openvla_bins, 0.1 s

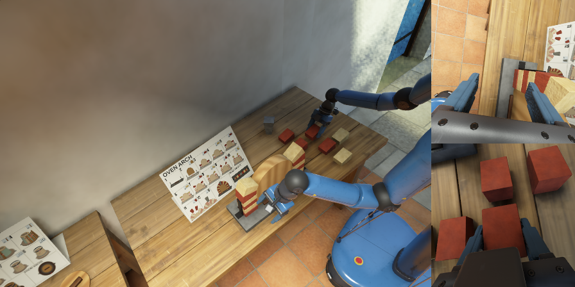R 543 -63 1465, -26 82 51, -56 -56 61, 59. L 199 257 1014, -27 61 74, -54 -73 41, 78. Base. Camera 1194, -16 -65 -74

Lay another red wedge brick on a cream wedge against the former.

119 125 113 129 129 128 115 128 128 128 128 128 128 212 128 128 128
